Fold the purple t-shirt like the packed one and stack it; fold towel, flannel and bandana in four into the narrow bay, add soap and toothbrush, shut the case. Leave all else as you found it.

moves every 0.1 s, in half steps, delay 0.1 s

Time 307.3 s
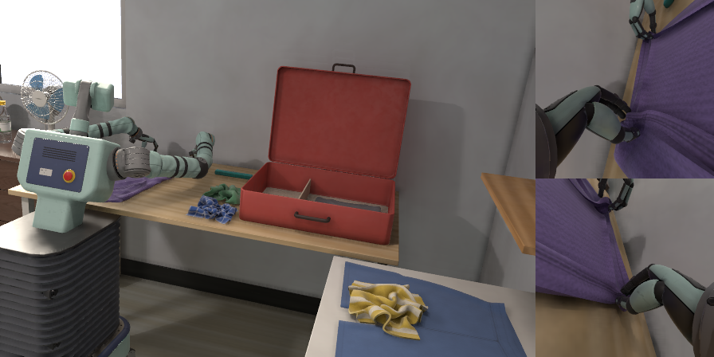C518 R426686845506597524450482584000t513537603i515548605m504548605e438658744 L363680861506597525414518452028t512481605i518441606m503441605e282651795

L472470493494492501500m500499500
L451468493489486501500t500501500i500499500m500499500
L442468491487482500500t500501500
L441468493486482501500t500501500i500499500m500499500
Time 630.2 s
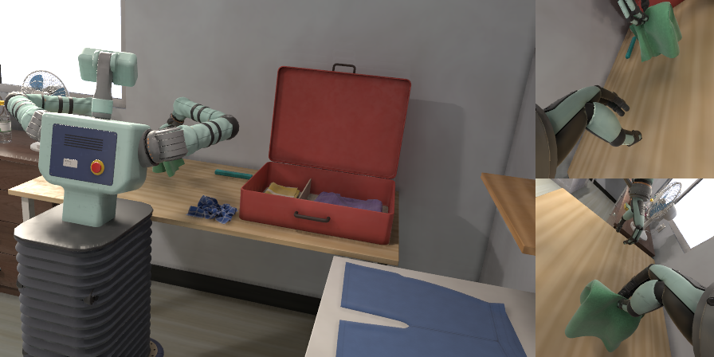C518 R401643768501600496422504562002t507535602i514548604m503551605e471604705 L343652783500600500418500443039t512486604i518435605m503435605e264602728

R538476461494530498500 L527476473498508499500e508496506
R538476461494528498500 L526478472500510500500t500499500e509496508
R536478460494528498500 L526480472500510500500i500501500e511496509
R535478461494530498500 L527478473500508500500
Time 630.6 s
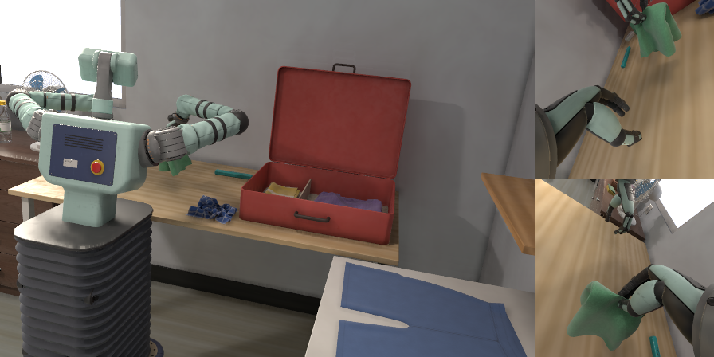C518 R409639760501600492438507578002t507535602i514548604m503551605e479596697 L349648778500600500414500448038t512486604i518435605m503436605e265600729

R536476463495530496500 L527476473500508500500
R538478461495528496500 L527478473500508500500i500499500
R536478460496528499500 L527478473500508500500i500500501
R535478461496530499500 L527478473500510500500
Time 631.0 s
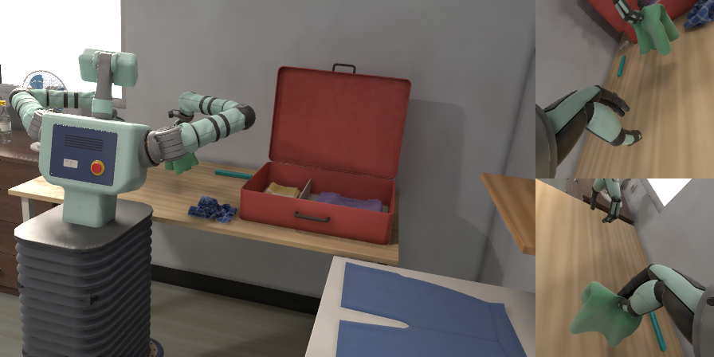C518 R417635751501599489457511590002t506535602i514547604m503551605e485590689 L355644772500600500411500454037t512486604i517436605m503436605e267599731

R535478461494530498500 L527478473498510499500i500501500
R536476463494528498500 L526478472498508499500
R536476463495528496500 L525478474500508500500m500501500
R535478461495528496500 L527478473500508500500
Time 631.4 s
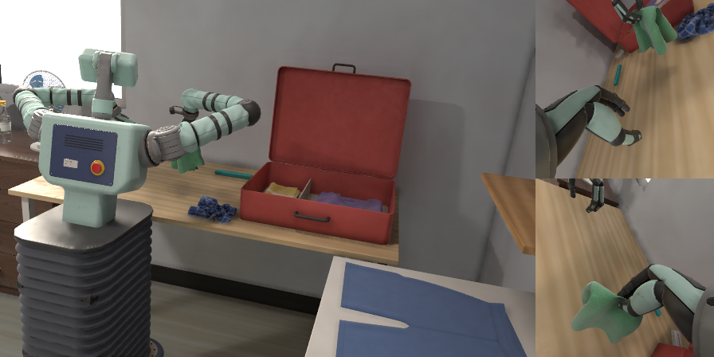C518 R425630743499599486478514597002t506535602i514547604m503551605e489584680 L361639767500600500408500460037t512486604i517436605m503436605e270597733

R536478460494530498500 L527478473500510500500
R536478460494530498500 L526478472500510500500
R535478461495528496500e505474463 L525478474500508500500
R535478461495528496500e507480464 L526478475500508500500
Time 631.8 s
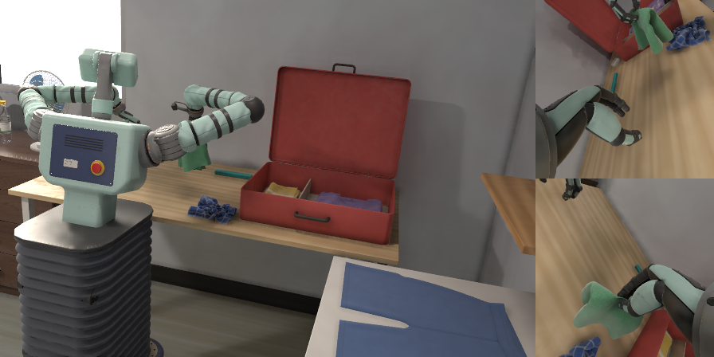C518 R433626735497598483501517599001t505535602i514546604m503551605e492579671 L367635761500600500406500467037t512486604i517436605m503436605e274595735

R535476461494530498500e505484465 L526478475500508500500
R532478464494528498500e506488468 L525480474500508500500
R519486477497516497500 L514488483
hold
